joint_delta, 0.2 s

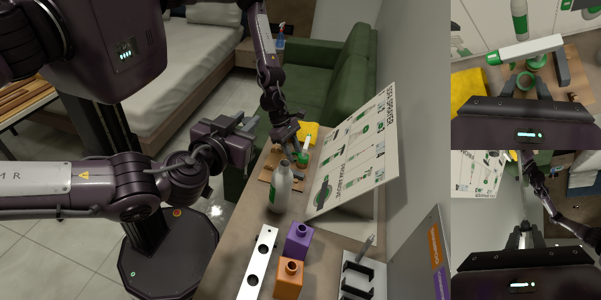R joints 93 69 -121 120 8 34 -110, 427 -41 1203, 9 99 -12, -100 9 1, 25. L joints 70 60 -122 100 -8 -24 -85, 486 264 865, 51 -15 -85, -29 -96 0, 40. Torso joints 876. Base. Camera 590 -450 1522, -35 65 -67, 90 44 -4

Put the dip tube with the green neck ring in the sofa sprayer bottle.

R500500500500500500500496 L516519507526479494502495 B500500500
